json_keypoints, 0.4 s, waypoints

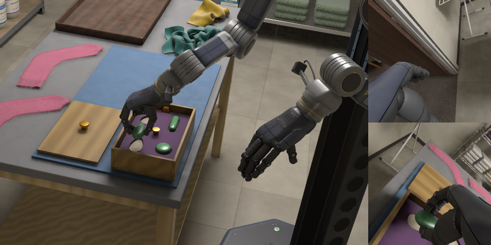R 541 -75 111, 0 0 -100, 83 -55 0, 26, tips 15 27 124, 24 68 125, 6 68 125, -10 43 56, -22 42 51. L 397 334 284, 0 0 -100, -100 0 0, 96, tips 15 12 123, 21 -106 124, 4 -106 125, -13 -107 122, -28 -104 102. Base. Camera 961 1121 1025, -34 -75 -57, -93 36 8
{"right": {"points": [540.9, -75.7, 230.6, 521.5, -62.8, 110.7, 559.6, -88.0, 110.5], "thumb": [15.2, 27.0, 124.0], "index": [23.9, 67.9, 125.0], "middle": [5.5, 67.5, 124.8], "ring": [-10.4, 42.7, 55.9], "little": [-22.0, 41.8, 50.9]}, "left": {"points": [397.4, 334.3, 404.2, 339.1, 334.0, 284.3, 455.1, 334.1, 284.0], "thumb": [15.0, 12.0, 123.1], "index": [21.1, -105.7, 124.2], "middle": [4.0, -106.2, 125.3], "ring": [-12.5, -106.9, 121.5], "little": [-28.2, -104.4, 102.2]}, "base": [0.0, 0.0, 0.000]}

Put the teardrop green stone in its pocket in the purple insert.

{"right": {"points": [540.2, -77.5, 224.6, 526.9, -68.7, 104.7, 552.8, -85.8, 104.6], "thumb": [16.5, 42.3, 119.9], "index": [22.8, 59.8, 122.9], "middle": [6.2, 60.0, 121.9], "ring": [-10.6, 43.0, 55.9], "little": [-21.6, 41.8, 50.8]}, "left": {"points": [397.2, 333.8, 404.3, 339.0, 333.6, 284.4, 455.0, 333.7, 284.3]}}
